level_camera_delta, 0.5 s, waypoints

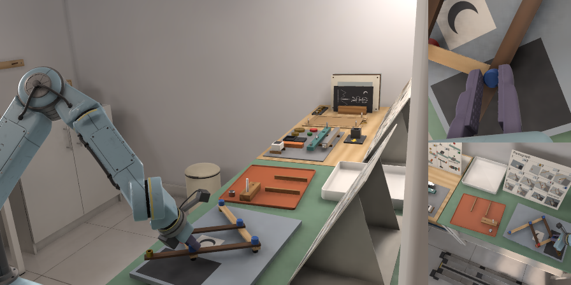R -82 496 852, 40 81 42, 72 1 -70, 17. Base. Camera 559, -2 28 96, 100 7 0

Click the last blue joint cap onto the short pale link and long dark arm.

R500504500500500500493
